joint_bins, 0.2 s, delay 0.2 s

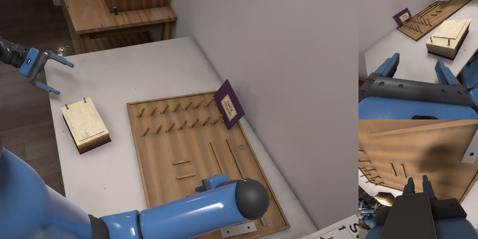R joints 47 1 101 24 -109 0, 371 -403 73, 19 35 -92, -61 -69 -39, 25. L joints 26 8 72 67 -96 46, 494 191 82, 26 -89 -37, -87 -5 -49, 94. Torso joints 762. Base. Camera 92 -386 758, 56 19 -81, 46 -88 11

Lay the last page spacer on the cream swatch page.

128 135 125 103 136 131 67 128 128 128 128 128 128 255 128 128 128 128
